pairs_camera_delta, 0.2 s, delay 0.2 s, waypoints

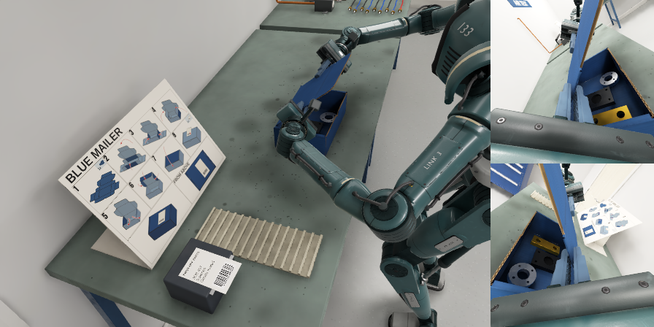R 239 -277 1204, -56 72 -41, -69 -68 -25, 7. L 163 -161 1089, 26 -53 81, 67 70 24, 6. Base. Camera 773, -11 -74 -67

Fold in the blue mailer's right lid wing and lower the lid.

R: position x=+0 y=+1 z=-3 rotation rx=-0.6 ry=-0.1 rz=+0.1 grip=-7 | L: position x=+0 y=+2 z=+3 rotation rx=+0.1 ry=-0.5 rz=-0.3 grip=-6 | base forward=+0 left=+0 turn_left=+0.0
